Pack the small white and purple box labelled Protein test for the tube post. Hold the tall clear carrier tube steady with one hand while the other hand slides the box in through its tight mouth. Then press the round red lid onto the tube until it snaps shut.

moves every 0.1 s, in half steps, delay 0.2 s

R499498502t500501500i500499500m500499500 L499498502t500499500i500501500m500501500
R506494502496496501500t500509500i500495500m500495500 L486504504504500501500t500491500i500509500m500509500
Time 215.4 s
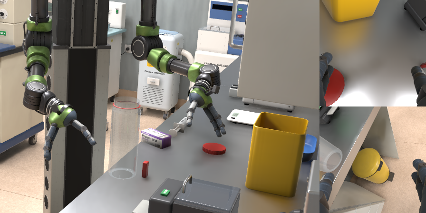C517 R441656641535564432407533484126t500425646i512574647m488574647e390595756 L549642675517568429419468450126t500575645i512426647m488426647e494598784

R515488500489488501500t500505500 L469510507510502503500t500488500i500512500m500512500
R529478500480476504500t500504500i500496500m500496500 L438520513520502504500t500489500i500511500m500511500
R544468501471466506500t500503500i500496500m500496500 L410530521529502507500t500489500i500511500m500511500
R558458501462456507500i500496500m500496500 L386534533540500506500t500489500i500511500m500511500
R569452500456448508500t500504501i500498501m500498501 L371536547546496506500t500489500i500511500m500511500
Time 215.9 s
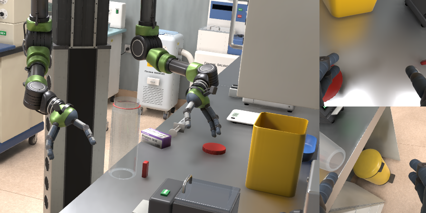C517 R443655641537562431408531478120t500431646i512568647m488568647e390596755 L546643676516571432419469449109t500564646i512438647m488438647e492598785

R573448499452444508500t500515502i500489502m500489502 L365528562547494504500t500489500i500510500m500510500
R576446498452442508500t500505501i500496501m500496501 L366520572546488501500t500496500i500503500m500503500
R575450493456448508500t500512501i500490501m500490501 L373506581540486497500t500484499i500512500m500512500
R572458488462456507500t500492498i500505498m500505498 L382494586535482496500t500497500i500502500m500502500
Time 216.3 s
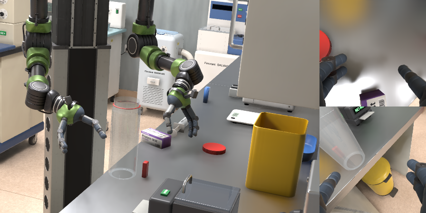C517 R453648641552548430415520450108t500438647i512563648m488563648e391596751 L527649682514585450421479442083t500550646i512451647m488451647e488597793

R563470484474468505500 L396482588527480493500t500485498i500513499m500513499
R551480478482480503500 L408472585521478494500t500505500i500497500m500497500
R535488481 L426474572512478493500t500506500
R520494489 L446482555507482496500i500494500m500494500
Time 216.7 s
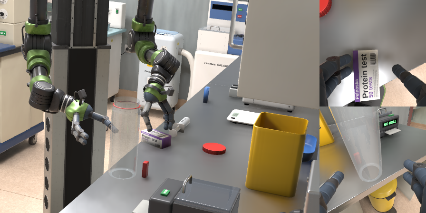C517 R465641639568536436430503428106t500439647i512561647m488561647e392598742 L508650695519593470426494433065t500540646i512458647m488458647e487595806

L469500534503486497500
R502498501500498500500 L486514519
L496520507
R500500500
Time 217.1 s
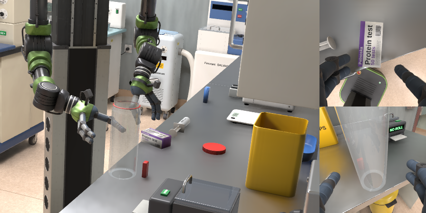C517 R469640637570534438434500425112t500435646i512564647m488564647e394598738 L499647704525594477433500426074t500546646i512455647m488455647e491592816

hold
hold
R499498502
hold
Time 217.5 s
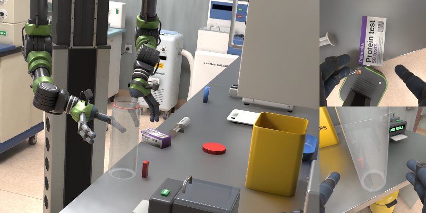C517 R469640636571534438434500425112t500435646i512564647m488564647e394598737 L498649705526594478434500424074t500546646i512455647m488455647e492592817

hold
hold
hold
R497498503 L499498504
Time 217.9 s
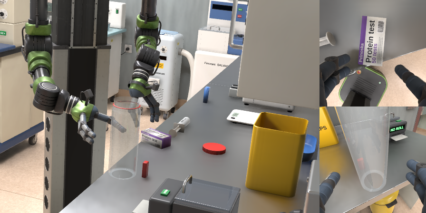C517 R469640636571534438434500425112t500435646i512564647m488564647e394598737 L498649705526594478434500424074t500546646i512455647m488455647e492592817

hold
hold
hold
R502498501
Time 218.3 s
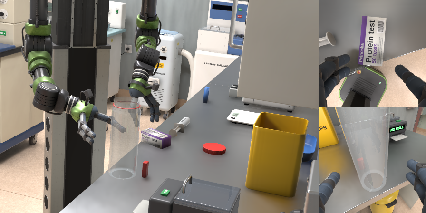C517 R469640637571534438434500425112t500435646i512564647m488564647e394598737 L498649705526594478434500424074t500546646i512455647m488455647e492592817

R516498490
R532496478t500503500i500497500m500497500 L500502500t500497500i500503500m500503500
R545496468t500503501i500497501m500497501 L507518498498500499500t500496500
R552496459500502500500t500502500i500497500m500497500 L514536494t500497500i500503500m500503500
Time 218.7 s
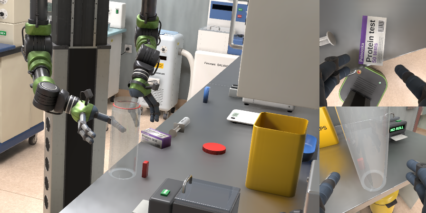C517 R470639636571534438434500425112t500435646i512564647m488564647e394598737 L498649705526594478434500425074t500546646i512455647m488455647e492592817

R552496457i500499500m500499500 L519552491t500498500
R549496461t500504500i500497500m500497500 L520558489t500494500i500505500m500505500
R539498468t500504500i500496500m500496500 L516552490t500495500i500505500m500505500
R528498477 L511540493t500495500i500505500m500505500
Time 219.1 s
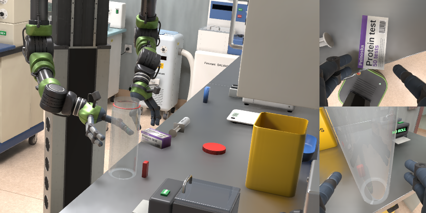C517 R477639631570534438434500425106t500438646i512561647m488561647e396598730 L500653704526594477434500425068t500543646i512457647m488457647e491592816

R517498486t500503500i500496500m500496500 L506522495t500497500i500505500m500505500
Rt500504500i500496500m500496500 Lt500496500i500503500m500503500
Ri500496500m500496500 Lt500499500i500503500m500503500
Rt500501500i500499500m500499500 Lt500496500i500503500m500503500
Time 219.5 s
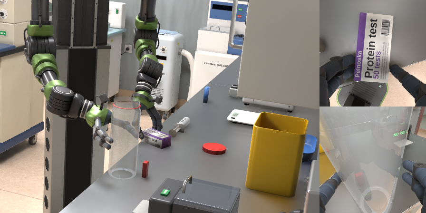C517 R482639626570534437433500425098t500442646i512557647m488557647e399597724 L502661703526594477434500424057t500537646i512463647m488463647e490593813

Rt500505500i500496500m500496500 L499500502i500503500m500503500
Rt500504500i500496500m500496500 Lt500495500i500505500m500505500
Ri500496500m500496500 Lt500495500i500505500m500505500
Rt500498500i500496500m500496500 Lt500499500i500501500m500501500
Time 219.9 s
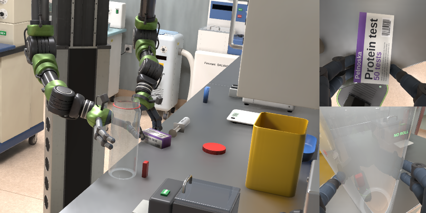C517 R483639626570534438433500425091t500445646i512553647m488553647e399597724 L502661703526594477434500425050t500533646i512466647m488466647e490593813

Ri500495500m500495500 Lt500496499i500503499m500503499
Lt500491498i500506499m500506499
Ri500495500m500495500 Lt500488497i500509498m500509498
Rt500499500i500495500m500501500
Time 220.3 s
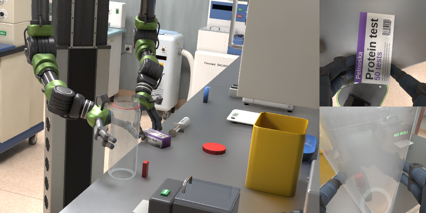C517 R483639626570534438433500425085t500446646i512548647m488548647e399597724 L502661703526594477434500424047t500532646i512468647m488468647e490593813

Ri500495500 Lt500489497i500510498m500510498
Ri500499500m500499500
Rt500505500i500497500m500495500
Rt500510500i500494499m500492499
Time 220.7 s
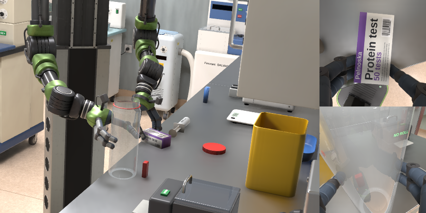C517 R483639625570534437433500425084t500445646i512544647m488547647e399597724 L502661703526594477434500425044t500530645i512468647m488469647e490593813

Rt500512500i500492499m500491499
Ri500491499
Rt500512500i500489500m500490500
hold
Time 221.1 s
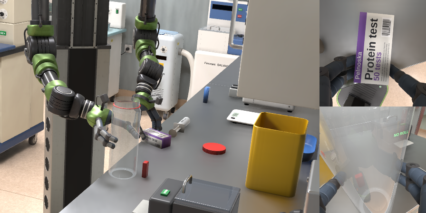C517 R483639626570534438433500425080t500447646i512543646m488544646e399597724 L502661703526594477434500425044t500530645i512468647m488469647e490593813

hold
R500486500496498501500i500490499 L499484502
R501472498493496502500 L499464498499500502500
R503464490483492501500 L497436489500502506500
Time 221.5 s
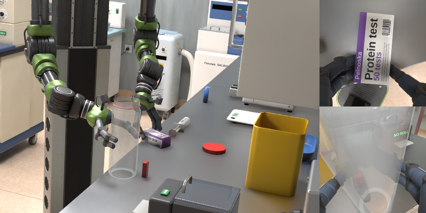C517 R483639626570534438433500425079t500447646i512542647m488544647e399597724 L502661703526594477434500425044t500530645i512468647m488469647e490593813

R507464485474488503500 L492412477500506515500
R508474479461482503500 L487390459501510525500
R511484476451476504500 L482376440502514534500
R514492475443472504500 L481364425502518542500
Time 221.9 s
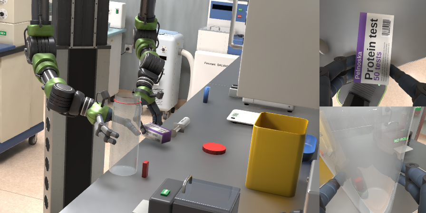C517 R483635624572531438436494423079t500447646i512542647m488544647e399597723 L502654701523595477434498425044t500530645i512468647m488469647e489594812

R515500477436468504500 L480360419503520547500
R518500482435466501500 L479358416502522549500
R520500487434464499500 L479358416502522549500
R534496491436464498500 L479356416502522549500
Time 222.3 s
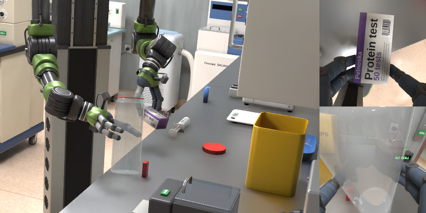C517 R486633620580515442447471420079t500447645i512542647m488544647e402595716 L499634691502597477430485430044t500530645i512468647m488469647e490597799

R547492491440466497500 L480358419502522549500
R564488490447470497500 L482368420503520547500
R574486491453474496500 L486384423502520542500
R578482492461478497500 L492418431502516534500
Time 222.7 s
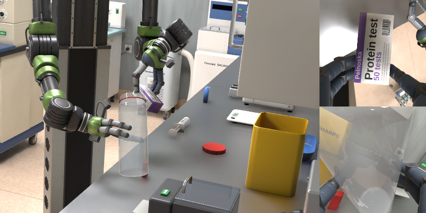C517 R490633618590496456461445426079t500447645i512542647m488543647e406592705 L495613677474594479429467438044t500530645i512468647m488469647e496597776

R572482497471482498500 L495452440501510523500
R552484499482488499500 L499482454
L502500467500502506500
L501506482
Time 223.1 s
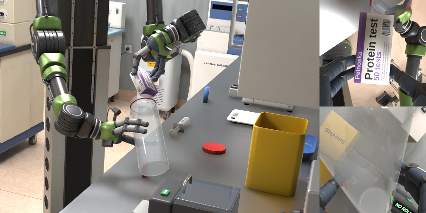C517 R502631617594486470469430436079t500447645i512542647m488543647e413585693 L493598665454587484431454444044t500530645i512468647m488469647e503593758

R503494505498500499500
hold
L499500502
hold
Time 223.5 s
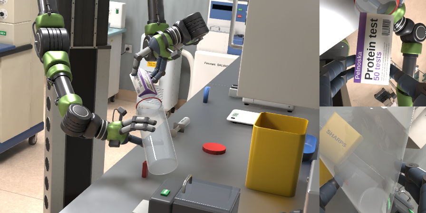C517 R506630617595484473470427438079t500447645i512542646m488543647e416583690 L493598661451586485432452445044t500530645i512468647m488469647e504592754

hold
L499510496499498498500
L501518490497496497500
L502522486
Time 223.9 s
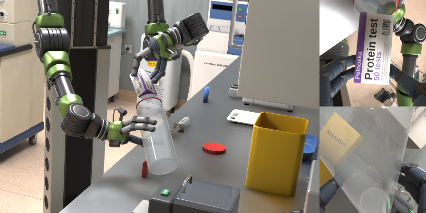C517 R506630617595484473470427438079t500447645i512542646m488543647e416583690 L493598661451586485432452445044t500530645i512468647m488469647e504592754

L502518486
L501514490500500500500
L498510493501502502500
L500510492505504504500
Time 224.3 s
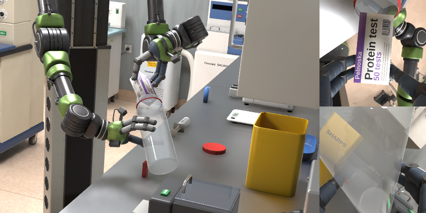C517 R506630617595484473470427438079t500447645i512542646m488543647e416583690 L493601659453586483432452444044t500530645i512468647m488469647e504592754

L507508485507506506500
L517510470512508510500
L526514456515512513500
L529518450515512513500
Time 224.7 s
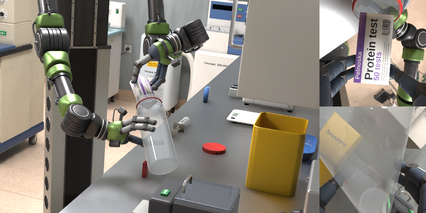C517 R506630617595484473470427438079t500447645i512542646m488543647e416583690 L494603657451586486432452444044t500530645i512468647m488469647e505591752

L528520450514510510500
L520518462
L510514474
hold
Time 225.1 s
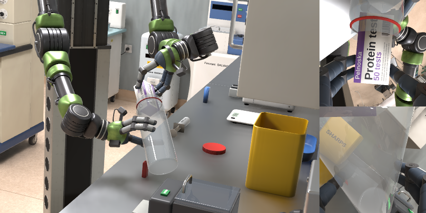C517 R506630617595484473470427438079t500447645i512542646m488543647e416583690 L498606650445583495432452445044t500530645i512468647m488469647e510586742

L501502496
hold
hold
hold
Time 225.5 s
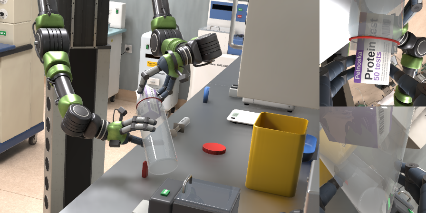C517 R506630617595484473470427438079t500447645i512542646m488543647e416583690 L499608646444583498432452445044t500530645i512468647m488469647e511583738

hold
Lt500493499i500508499m500507499
Lt500498500i500503500m500503500
Lt500501500i500499500m500499500
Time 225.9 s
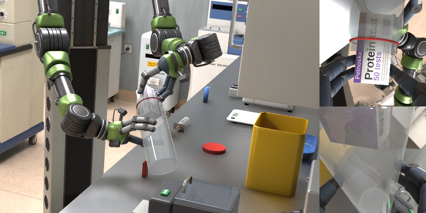C517 R506630617595484473470427438079t500447645i512542646m488543647e416583690 L499608646444583498432452444044t500530645i512468647m488469647e511583738

Lt500502500i500498500m500498500
Lt500503500i500497500m500497500
Lt500504500i500496500m500496500
Lt500507500i500495500m500494500
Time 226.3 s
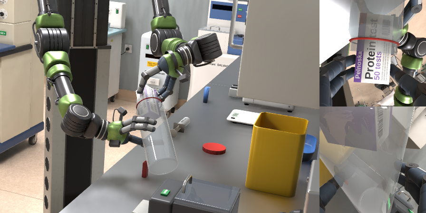C517 R506630617595484473470427438079t500447645i512542646m488543647e416583690 L499608646444583498432452445048t500532645i512467647m488467647e511583738

Lm500496500
hold
hold
L499496504t500504500i500496500m500496500
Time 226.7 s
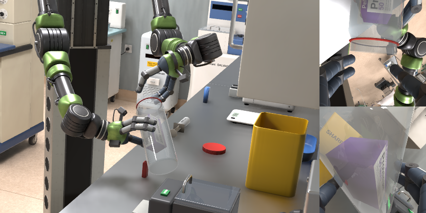C517 R506630617595484473470427438079t500446645i512541646m488543647e416583690 L499608646444583498432452445059t500538645i512462647m488462647e511583738

L501486511t500512500i500488500m500488500
R495496503 L506472521t500520500i500480500m500480500
R485496502508504500500 L517460534499500498500t500517500m500483500
R473496500516510501500 L530460547498500493500
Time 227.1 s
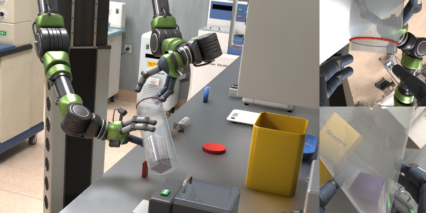C517 R506630617595484473470427438079t500446645i512541646m488543647e416583690 L499608646444583498432452445069t500544645i512458647m488457647e511583738

R458494500529516500500 L551482559496502486500i500496499
R445492502537520501500 L571514571496502478500
R434492505548524500500 L590548577494504471500
R429492508554528500500 L603574583494506465500
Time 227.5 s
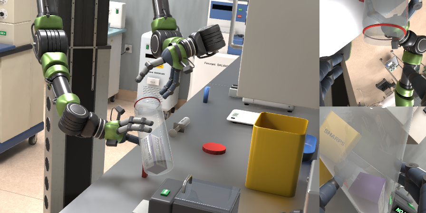C517 R503630616594487468468432434079t500446645i512541646m488543647e413586693 L503603652446584497431454445102t500560645i512441647m488441647e512585741

R431494513558530501500 L609588583493506462500
R438496519560532501500 L611594583491506460500
R449500524563532500500 L613594584491506460500
R458502529563532500500 L612594586491506460500
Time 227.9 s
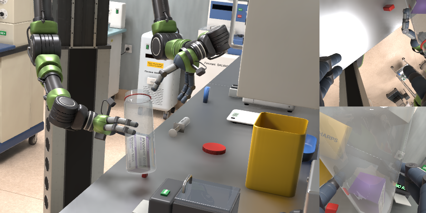C517 R493630617588498453458451423079t500446645i512542646m488543647e406592705 L518612664461592494422464448103t500561645i512441646m488441647e513589749

R467506534563532500500 L612596586491506460500
R475510534558530501500 L610596585491506460500
R480516532550526500500 L609596583491506460500
R484520526540520499500 L606594580493504462500
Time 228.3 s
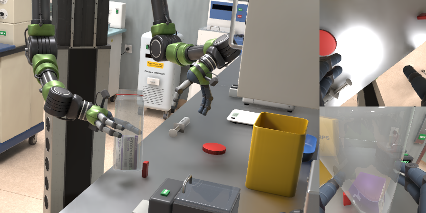C517 R485631620579517441445477420079t500446645i512542646m488543647e401596717 L536627676481598490415478452103t500561645i512441646m488441647e512592759

R489524517528514498500 L590592569493504467500
R492528512519510499500 L573586555496504472500
R496526507 L548574535498504480500
R496524505 L528558519
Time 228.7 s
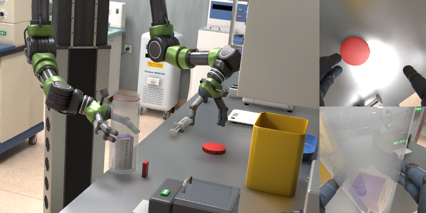C517 R482634624572532438436496424079t500446645i512542646m488543647e399597723 L553642688500599486411493455103t500561645i512441646m488441647e510595767

R497516503 L512536508
L503518503499500496500
hold
hold
